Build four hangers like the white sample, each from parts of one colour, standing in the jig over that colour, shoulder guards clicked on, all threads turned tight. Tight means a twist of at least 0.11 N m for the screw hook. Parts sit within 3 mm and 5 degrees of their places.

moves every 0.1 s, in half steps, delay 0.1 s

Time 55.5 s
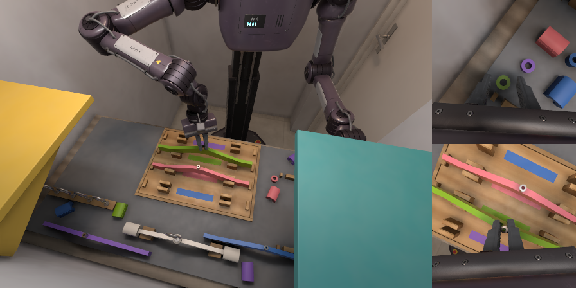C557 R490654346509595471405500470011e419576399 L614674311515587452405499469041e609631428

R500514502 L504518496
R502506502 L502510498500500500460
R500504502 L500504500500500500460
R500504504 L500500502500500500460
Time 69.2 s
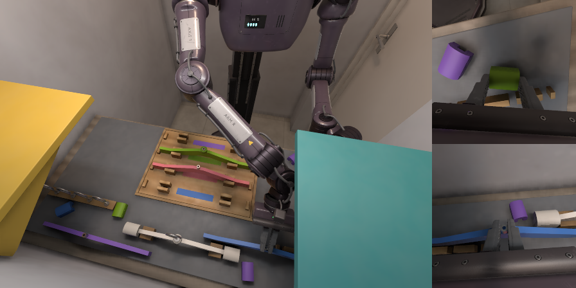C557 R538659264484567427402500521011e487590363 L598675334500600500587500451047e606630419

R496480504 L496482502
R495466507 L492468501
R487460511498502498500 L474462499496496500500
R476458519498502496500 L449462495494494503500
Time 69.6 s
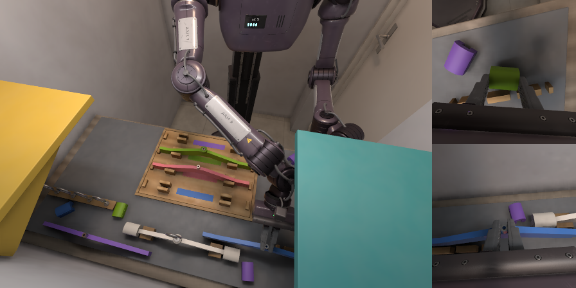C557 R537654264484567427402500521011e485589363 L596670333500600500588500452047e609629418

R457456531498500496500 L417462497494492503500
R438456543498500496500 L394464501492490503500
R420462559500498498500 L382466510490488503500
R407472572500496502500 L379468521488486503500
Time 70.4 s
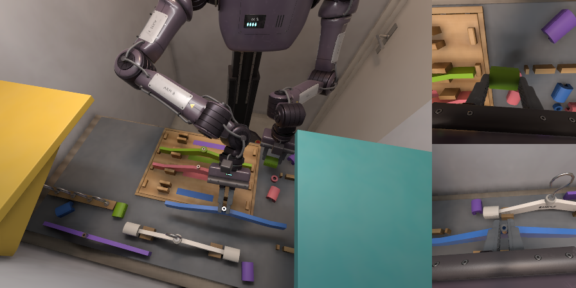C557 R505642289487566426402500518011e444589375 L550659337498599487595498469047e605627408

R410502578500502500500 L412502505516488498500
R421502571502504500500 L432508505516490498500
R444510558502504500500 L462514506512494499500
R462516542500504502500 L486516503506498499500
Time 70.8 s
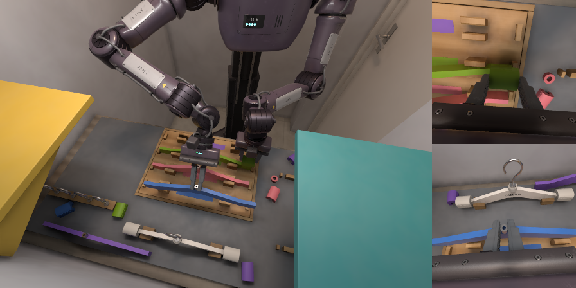C557 R485643305486566427402501520011e425582391 L531661338501600499598499478047e590623399

R480518522 L498512502
R493516509
R498510504
hold
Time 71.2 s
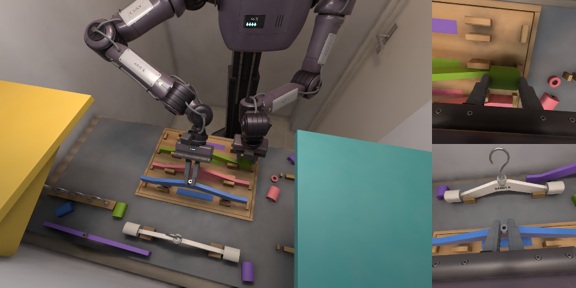C557 R481647309484566427402500521011e421580396 L530663338501600500598499478047e586623399

hold
hold
hold
hold
R504498502 L504498502
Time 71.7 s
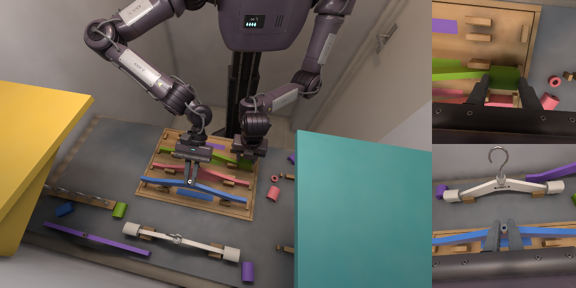C557 R481647309484566427402500521011e421579396 L530663338501600500598499478047e586623399

R506498501 L506498501
R506498501
L504498504
hold
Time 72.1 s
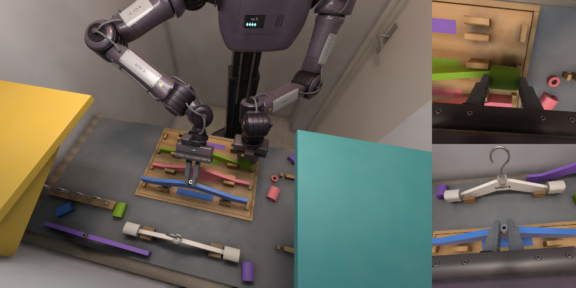C557 R481647309484566427402500521011e421580396 L531663338501600500598499478047e587623399

hold
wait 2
Le495492488
L502500502
R502500504 L502502500e493496493
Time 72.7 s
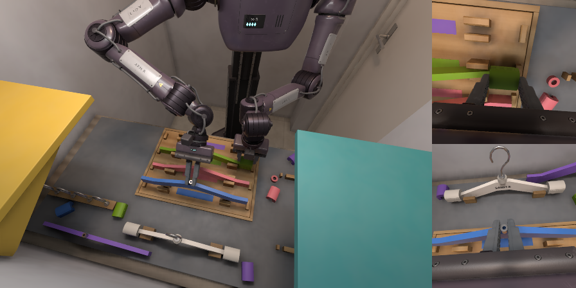C557 R481647309484566427402500521011e421580396 L531663339501600500598499478047e587623398

R502504504502500500500 L500506502498498502500e490500499
R502510504 L500510502
R502516504 L500514504
R502522504 L502514504
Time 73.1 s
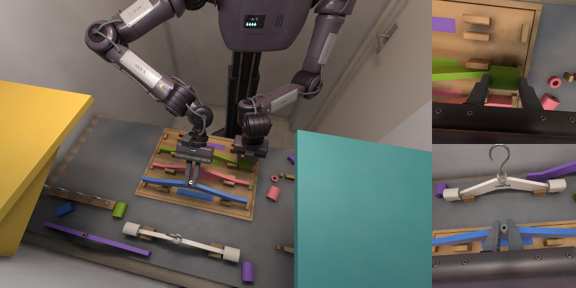C557 R482649309484567428402500521011e422580396 L531665338500600499598500479047e586623398

R502526502 L502514502
R502526502 L502512502
R502520502 L502508502
R502512504
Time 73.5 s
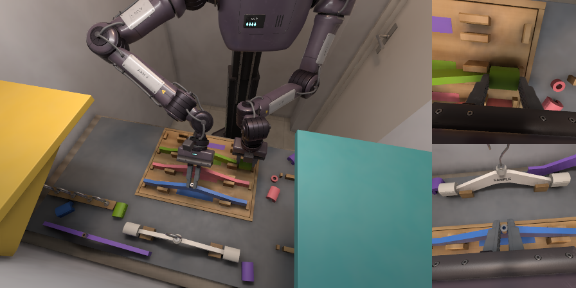C557 R482655309484567428402500521011e423581395 L530668338500600500598500479047e584623400

R502506502
R502504502
R502502502
hold
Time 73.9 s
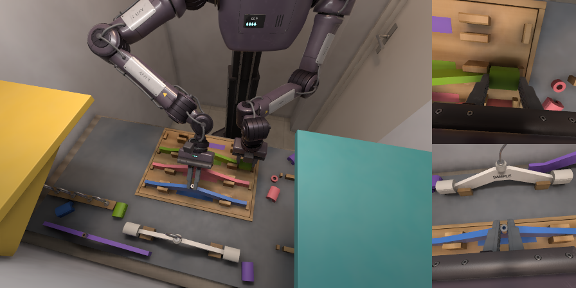C557 R482657309484567427402500521011e423582395 L530668338500600499598500479047e584623401

R500500502
hold
hold
R500500502500500500513 L502504502500500500510
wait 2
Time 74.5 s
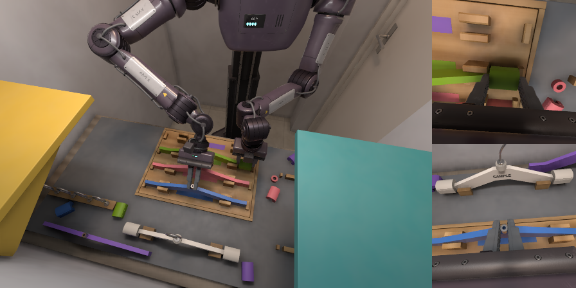C557 R482657309484567427402500521011e423582395 L530668338500600500598500479047e584623401

hold
hold
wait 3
L500496504
L500490504
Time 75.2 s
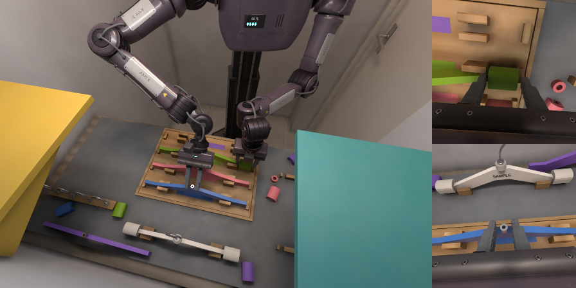C557 R482657309484567427402500521024e423582395 L531668338500600500598500479056e584623401

R503490506 L500482502
R505476512 L502480504
R502466518498504502500 L504484504500500500465
R494468523497508506500
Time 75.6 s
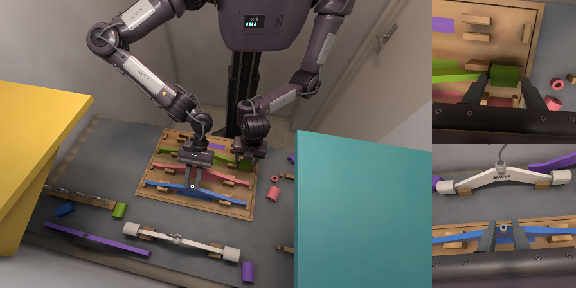C557 R482655310484567427402500521024e422581395 L530666338500600500598500479057e586623399

R482476520493514513500
R470482517492522517500
R463486512492526515500
R460490504493524511500
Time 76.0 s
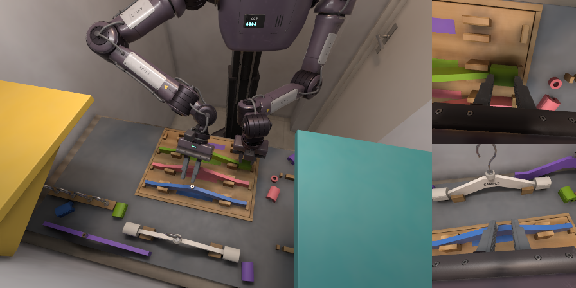C557 R477649314468561427406492534024e422582396 L530665338500600500598500479022e586623399

R458490498497520508500 L502500502
R459490492500516504500 L502504502
R459490488502514502504 L502508502
R456490482502514500500 L502510502
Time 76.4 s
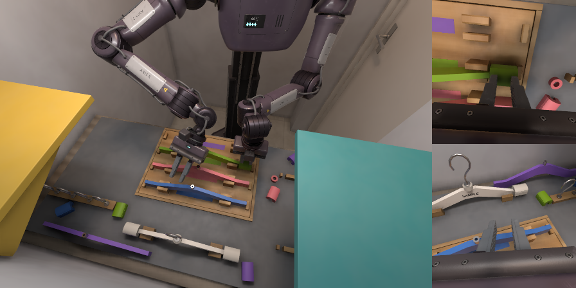C557 R468647313456558431412489546024e423586399 L531665338500600500598500479022e586623399

R452494479502512498500 L502508502
R445496474504512496500
R430500463504514496500
R412508451501516494500
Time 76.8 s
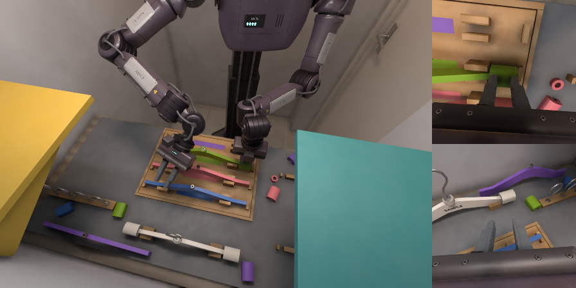C557 R457646308451560437417489555028e423591403 L530666338500600499598500479022e585623399

R399508440499516494500
R393504437499516492500
R395502437499512490500
R397498436497510490500
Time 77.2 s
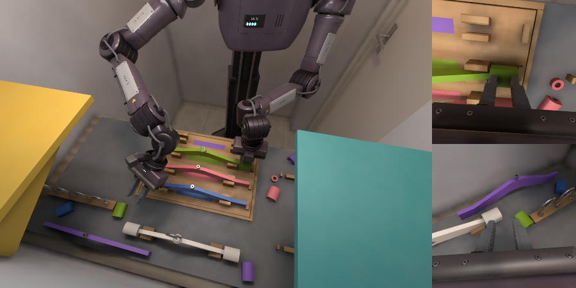C557 R434648296446564445424492565028e424591401 L530666338500600500598500479022e585623399

R407496441497508492500
R425498452497504492500
R446502463497502494500
R465504473
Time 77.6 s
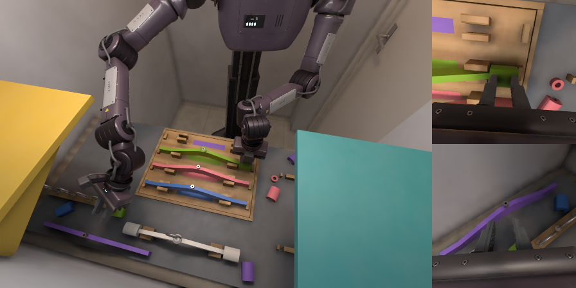C557 R412649282448567447428499570028e426589395 L530666338500600500598500479022e585623399

R484506486498500500500
hold
R502498500
hold
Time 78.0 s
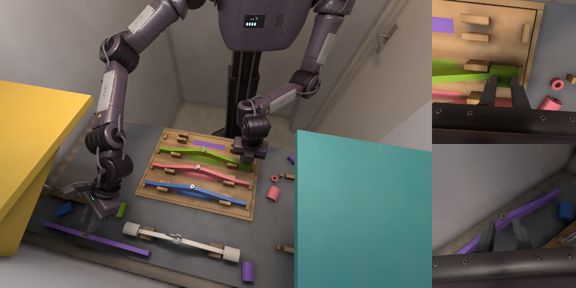C557 R408651279448567447428500570028e427589393 L530666338500600500598500479022e585623399

hold
R498502498
R493508495500498500500
R489516487
R484522482
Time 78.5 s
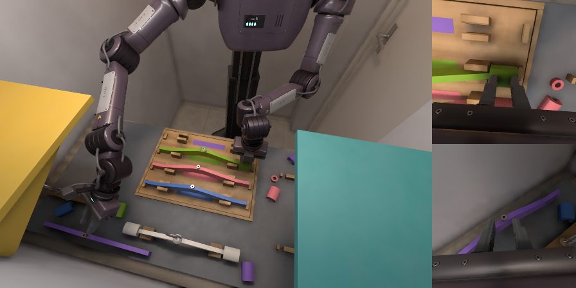C557 R407652277449567446428500569028e429590392 L530666338500600500598500479022e585623399

R484524482
R484520484
R489514489
R495508494
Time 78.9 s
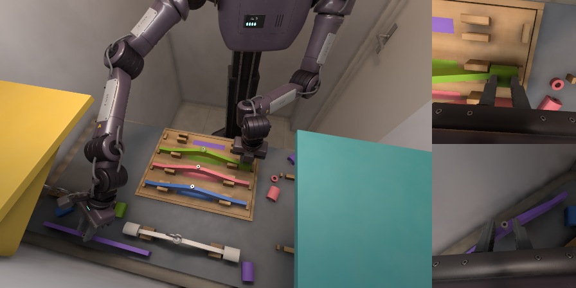C557 R403657273449567446428500569028e432591388 L530666338500600500598500479022e585623399

R498502498
hold
hold
R502498504500500500472
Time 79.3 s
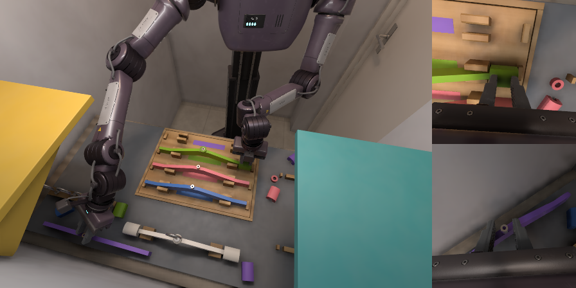C557 R402659272449567446428500569028e434591386 L530666338500600500598500479022e585623399

hold
hold
hold
hold
hold
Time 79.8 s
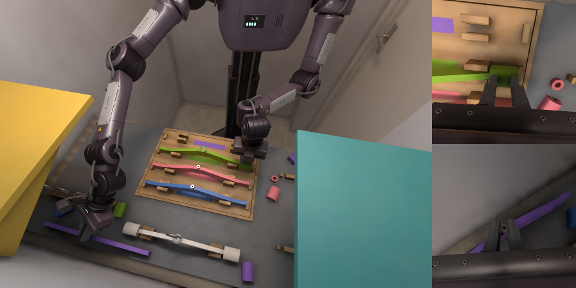C557 R402659272449567446428500569012e434591387 L530666338500600500598500479022e585623399

hold
hold
R502496502 L504506504e494500497
Re502512498 Le499506492
Re500518500 Le501514492
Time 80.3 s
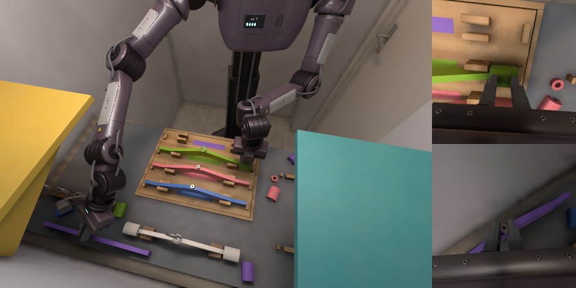C557 R402659272449567446428500569011e434591387 L530666338500600500598500479022e585623399

Re498516498 Le501516492
R502498502
hold
hold
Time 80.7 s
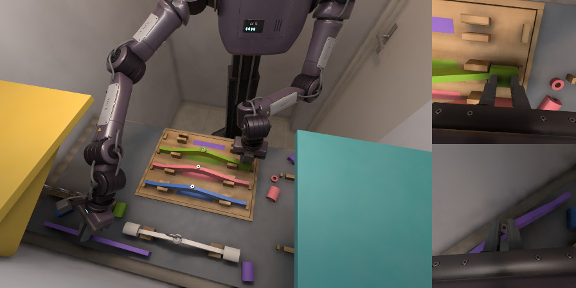C557 R402659272449567446428500569011e433594387 L530666338500600500598500479022e587625397

hold
L504520504
L504534504
L504542504
L504548504
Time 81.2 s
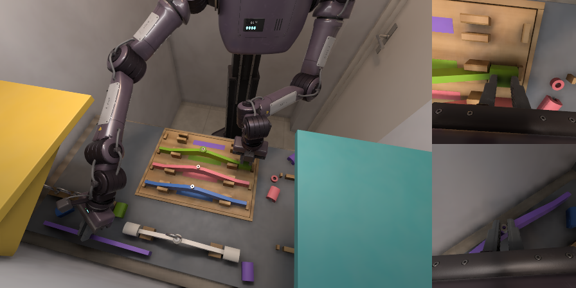C557 R403658273449567446428500569011e433594387 L530666338499600499598500479022e586625397

L504548504
R500504496 L500502496500500500500
hold
hold
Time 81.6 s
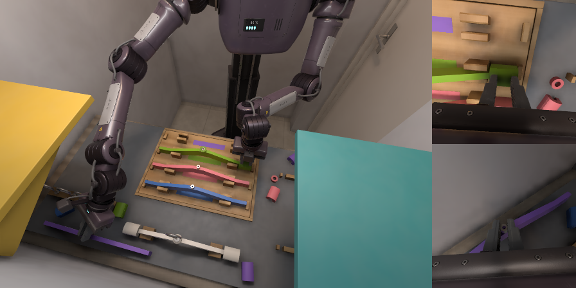C557 R402659272448567447428500569011e433594387 L530666337500600499598500479022e586625396

hold
hold
hold
L503504512502500500500
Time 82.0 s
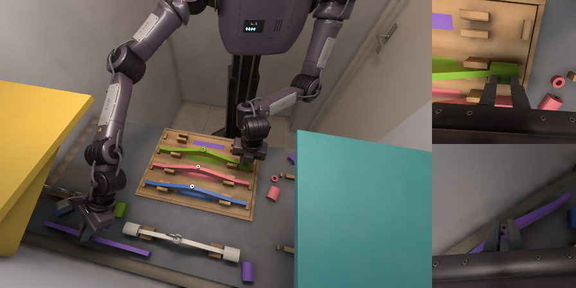C557 R402659272449567446428500569011e432594388 L530666337500600498598500479022e586625397

L506506515504500500500
L506506515
hold
hold
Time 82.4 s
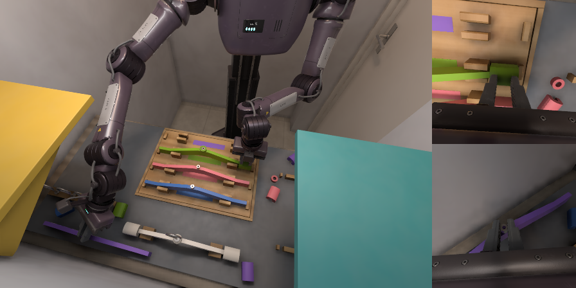C557 R402659272449567446428500569011e432594388 L530666338500600499598500478022e587625397

hold
L505496508502502500500
L506486503500510500500
L507480491494526501500
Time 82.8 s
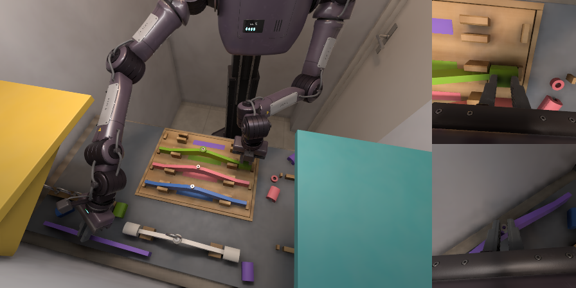C557 R402659272449567446428500569011e432594388 L531665338500600499597500475022e588625397

L508484483488540501500
L512492477484558500500
L515498470481570496500
L515504468479576494500
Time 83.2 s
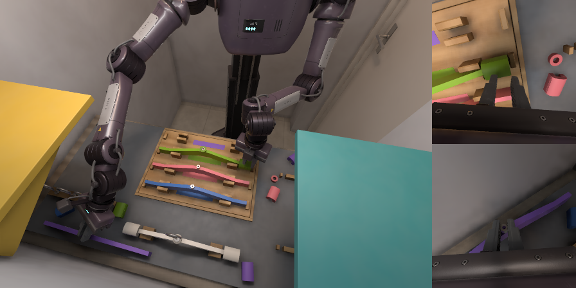C557 R402659272449567446428500569011e432594388 L533663333498599488578494438022e589627400

L515504468479578490500
L517504470480578486500
L519504470480578482500
L521504472482578480500
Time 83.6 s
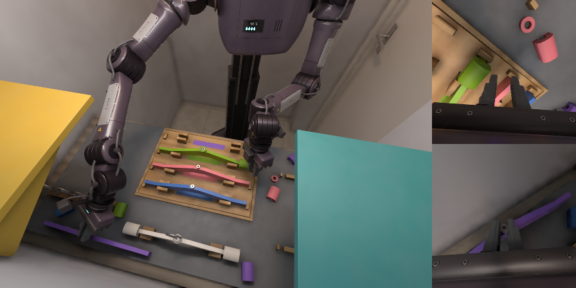C557 R402659272449567446428500569011e432594388 L536665325497597474527476407022e591630407

L521504474486576477500
L524502475487576473500
L526500477489576471500
L526500479491576469500
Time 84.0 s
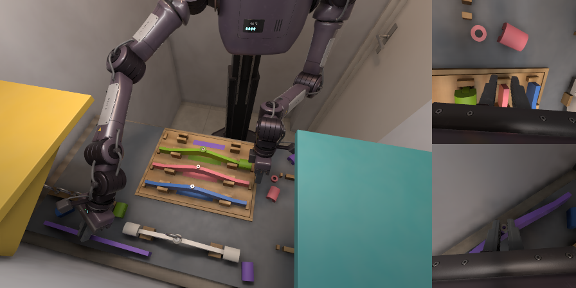C557 R402659272449567446428500569011e432594388 L541665319499594466465468412022e595631408

L526500481492574467520
L528498481494574466500
L530496481496574466500
L530496481496572464500
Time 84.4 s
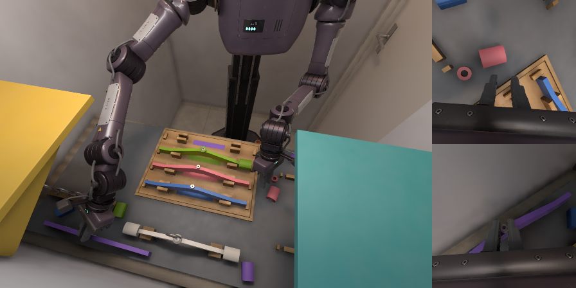C557 R402659272449567446428500569011e432594388 L546665315502593462421478443024e599631408

L528498481498572462500
L528498483500572462500
L531498485500572464500
L530498483500572464500
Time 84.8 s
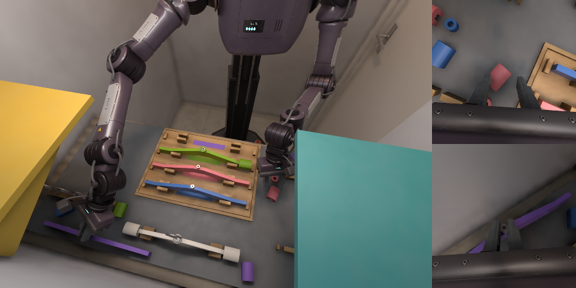C557 R402659272449567446428500569011e432594388 L552665311507591459400505495042e604629405

L530500483500572462500
L530500483500572462500
L530498483502572462500e527478471
L528498483502572460500e531474467
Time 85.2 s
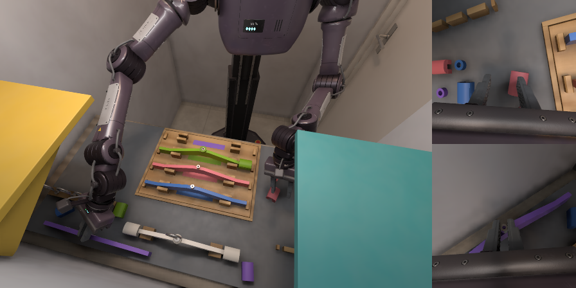C557 R402659272449567446428500569011e432594388 L560665306509588454424536554042e611626400

L528498483500570460500
L531500485502568458500
L531498485502568458500
L531498487501568456500
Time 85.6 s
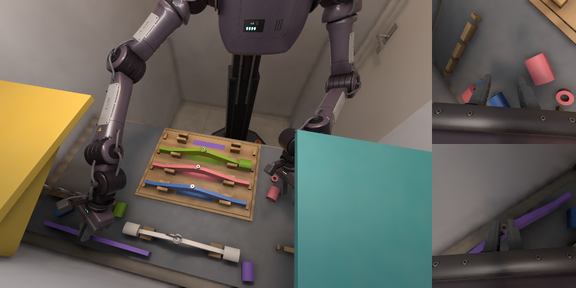C557 R402659272449567446428500569011e432594388 L565665302511585449470552580042e618621395

L531498487501568454500
L531496487503566453500
L531494489503564451500
L531496489505564449500
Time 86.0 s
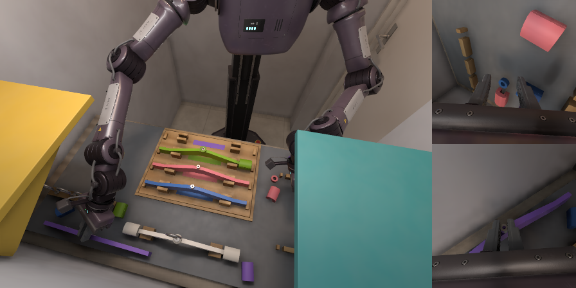C557 R402659272449567446428500569011e432594388 L571665299514582444533550580042e627611388

L531496489505562449500
L531498489505560451500
L531500489505556451500
L527502489506546457500
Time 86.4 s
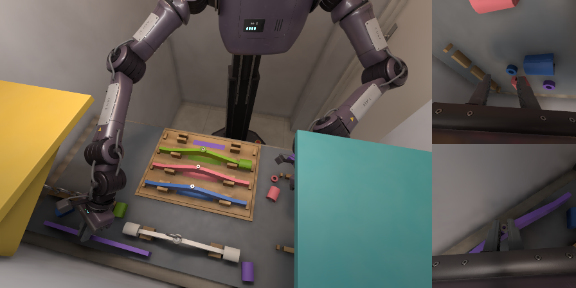C557 R402659272449567446428500569011e432594388 L578664296518577439581524554042e634599381

L521506490504536465500
L515512492502524478500
L510514495501514488500
L508508497501506494500
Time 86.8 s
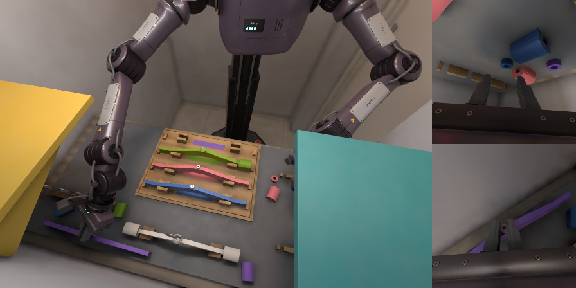C557 R402659272449567446428500569011e432594388 L582667294520575436595502532042e635592378

hold
L500498502
hold
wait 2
L504502498502500502500
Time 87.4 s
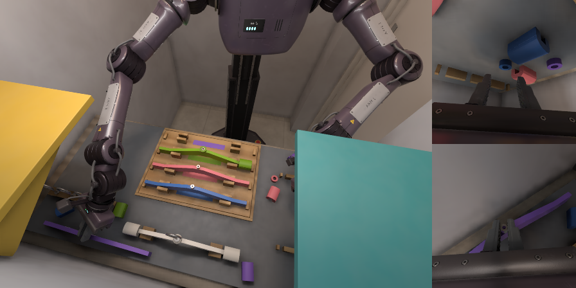C557 R402659272449567446428500569011e432594388 L583667293521575437595500531042e635592377

L507504493504500502500
L509506491502502502500
L507508491
L507510491496500500500
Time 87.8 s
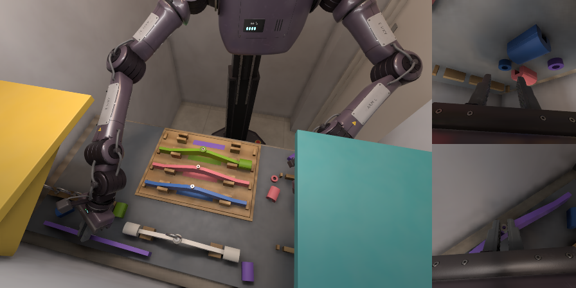C557 R402659272449567446428500569011e432594388 L584669291519576438595501530042e635591377

L505512491496500496500
L503516492
L503522492
L505524491
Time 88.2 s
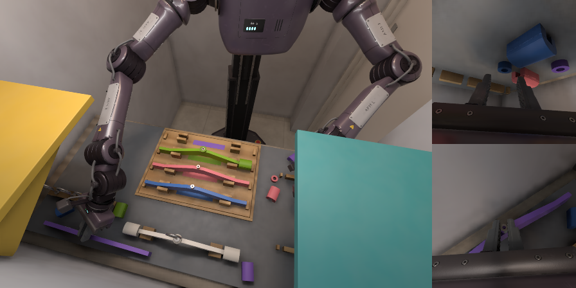C557 R402659272449567446428500569011e432594388 L584672289520574436595500530042e633592376

L505524491
L503516494
L504510498498500500460
L504504500498500500460
